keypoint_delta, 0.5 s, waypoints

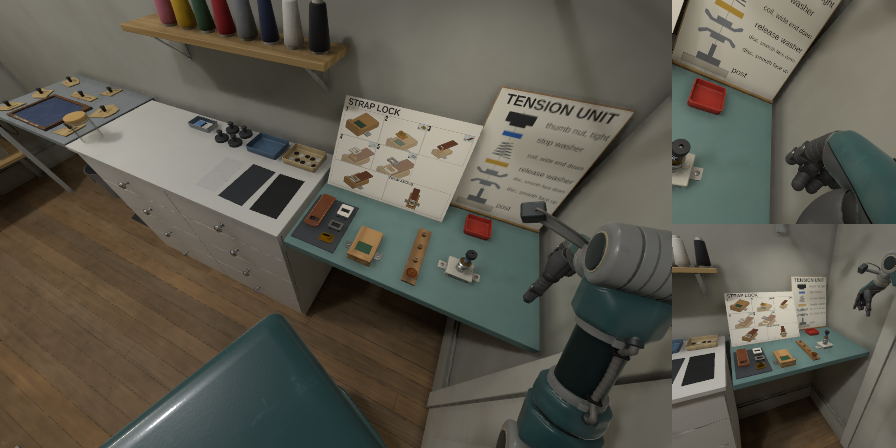R 376 420 207, 0 100 0, 75 0 66, 91, tips 15 -12 123, 19 105 124, 4 82 122, -13 88 122, -28 97 106. Base. Camera 656, 0 79 61, 100 0 0

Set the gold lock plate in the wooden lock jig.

R500500500515499513487499487i497500500m502461453r503451448l506442456
